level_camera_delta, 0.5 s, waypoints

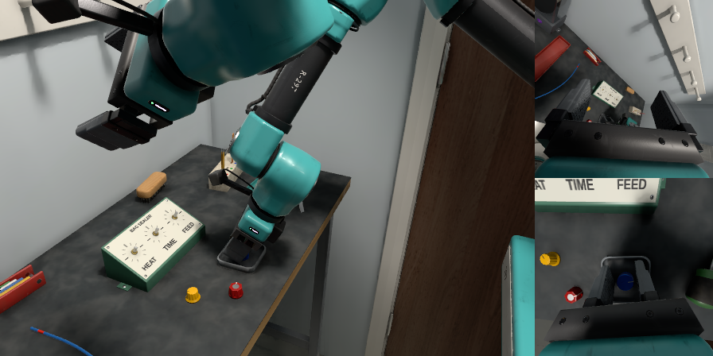R -47 514 663, -48 87 11, 22 0 98, 35. L -144 135 417, -75 47 47, 10 -62 78, 94. Camera 542, 1 49 87, 100 -1 0

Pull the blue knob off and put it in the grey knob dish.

R521423495502500513527 L500500500
